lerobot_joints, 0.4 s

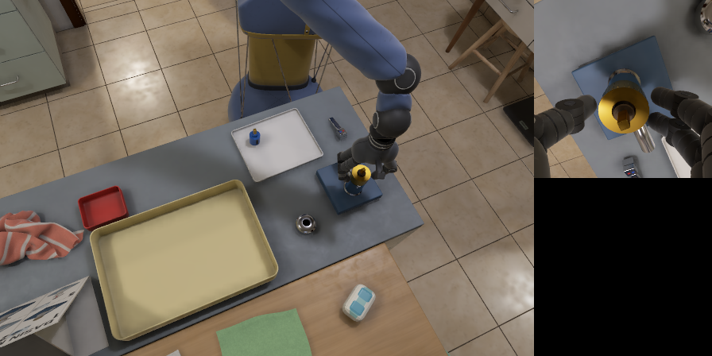R joints 129 -2 -129 87 -50 40 -84, 790 153 927, 0 1 -100, -8 -100 -1, 57, tips 0 -40 177, 15 39 178, -15 39 178. Torso joints 507. Camera 1245 -154 1872, -42 4 -90, 2 100 4
{"j1.pos": 128.8, "j2.pos": -2.5, "j3.pos": -129.1, "j4.pos": 87.2, "j5.pos": -49.9, "j6.pos": 40.2, "j7.pos": -84.4, "grip.pos": 38, "thumb_x.pos": 0.0, "thumb_y.pos": -40.4, "thumb_z.pos": 176.8, "index_x.pos": 15.2, "index_y.pos": 39.5, "index_z.pos": 178.3, "middle_x.pos": -15.2, "middle_y.pos": 39.4, "middle_z.pos": 178.1, "t1.pos": 507.1}

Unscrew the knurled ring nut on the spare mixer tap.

{"j1.pos": 124.1, "j2.pos": 0.2, "j3.pos": -121.1, "j4.pos": 85.5, "j5.pos": -61.5, "j6.pos": 35.7, "j7.pos": -41.3, "grip.pos": 38, "thumb_x.pos": 0.0, "thumb_y.pos": -39.9, "thumb_z.pos": 176.8, "index_x.pos": 15.2, "index_y.pos": 39.3, "index_z.pos": 178.5, "middle_x.pos": -15.2, "middle_y.pos": 39.9, "middle_z.pos": 178.1, "t1.pos": 505.3}
